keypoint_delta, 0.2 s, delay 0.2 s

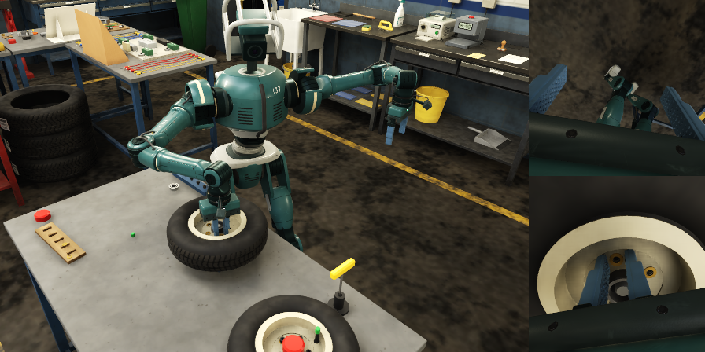R -123 819 994, 0 100 0, -93 0 -37, 19. L 482 677 1381, 0 100 0, -61 0 -79, 110. Base. Camera 922, 0 53 85, 100 -1 0

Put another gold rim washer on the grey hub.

R500472500 L500500500 B500500500
